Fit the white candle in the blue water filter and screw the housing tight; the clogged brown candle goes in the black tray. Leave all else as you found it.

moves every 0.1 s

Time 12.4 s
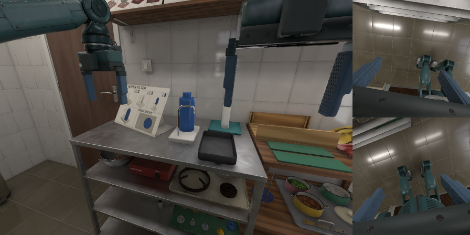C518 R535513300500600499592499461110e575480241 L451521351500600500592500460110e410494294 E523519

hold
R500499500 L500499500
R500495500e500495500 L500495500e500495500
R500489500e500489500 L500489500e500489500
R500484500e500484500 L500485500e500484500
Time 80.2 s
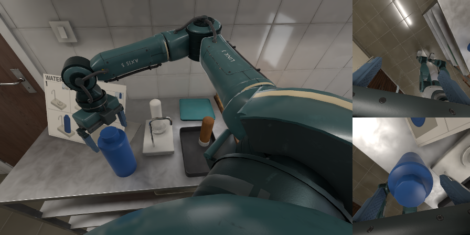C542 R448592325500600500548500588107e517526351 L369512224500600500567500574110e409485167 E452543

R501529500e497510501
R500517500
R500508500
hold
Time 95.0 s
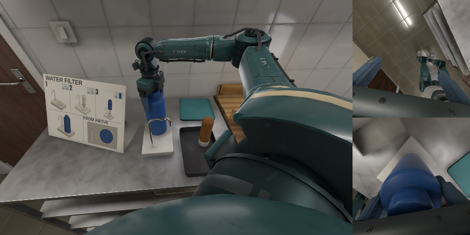C542 R477591370500600500548500587092e550532353 L369512224500600500567500574110e409485167 E452543

R496502501
R498502503
R499503504
R500503504
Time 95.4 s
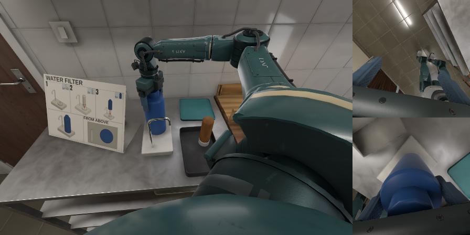C542 R477591371500600500548500588092e549532353 L369512224500600500567500574110e409485167 E452543

R500503505
R501503506
R502503506
R504504505
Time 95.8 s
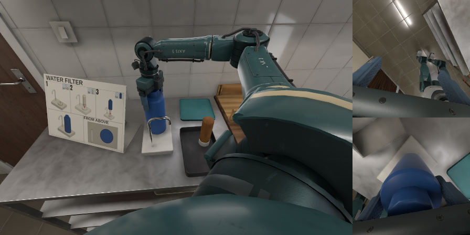C542 R477591372500600500548500588092e550532353 L369512224500600500567500574110e409485167 E452543

hold
R505503504
R506503504
R507504504
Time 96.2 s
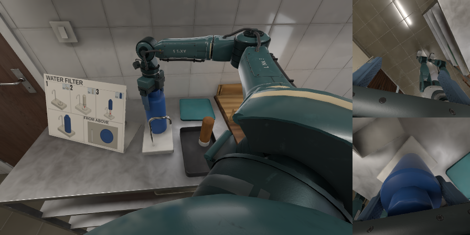C542 R477591373499600500548500588092e550532353 L369512224500600500567500574110e410485167 E452543

R506504502
R505504500
R505503499
R505503498
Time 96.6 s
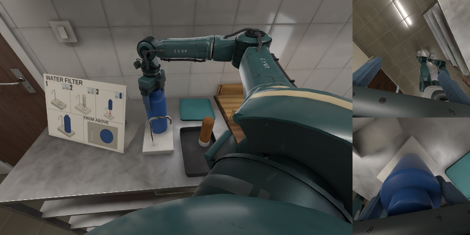C542 R478591373499600500548500587092e551532353 L369512224500600500567500574110e410485167 E452543

R505504497
R505504496
R504503496
R503503496
